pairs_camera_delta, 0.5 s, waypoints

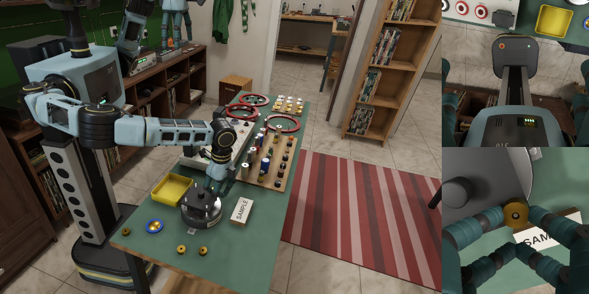R -4 145 822, -3 83 56, 68 -39 62, 17, tips 19 -16 130, 19 17 130, -19 5 126, -19 -5 126. L -134 -337 800, -3 83 56, -19 55 -82, 112, tips 19 66 131, 19 -66 131, -19 -66 131, -19 66 131. Base. Camera 680, 3 -83 -56

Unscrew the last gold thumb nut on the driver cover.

R: position x=+4 y=-11 z=+15 rotation rx=+1.9 ry=-52.0 rz=-34.9 grip=-15 thumb thumb_x=+0 thumb_y=+17 thumb_z=-7 index index_x=+0 index_y=-29 index_z=-15 middle middle_x=+0 middle_y=-15 middle_z=-8 ring ring_x=+0 ring_y=+15 ring_z=-8 | L: position x=+0 y=+0 z=+0 rotation rx=+0.0 ry=+0.0 rz=-0.1 | base forward=+0 left=+0 turn_left=+0.0
